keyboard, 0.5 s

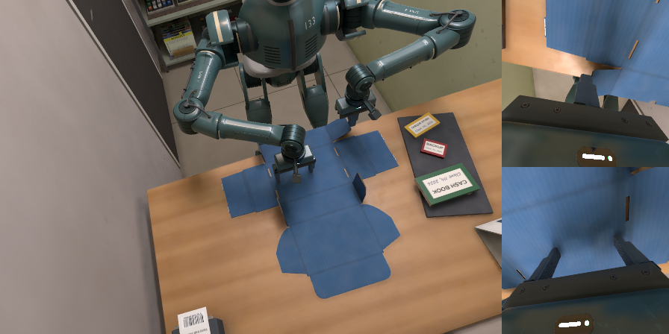R 17 956 494, 0 100 0, -97 0 -26, 100. L 218 920 655, 4 100 1, -96 4 -26, 0. Base. Camera 971, -11 87 48, 99 13 0

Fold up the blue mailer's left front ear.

L> d25 f23 w7 k2 j8
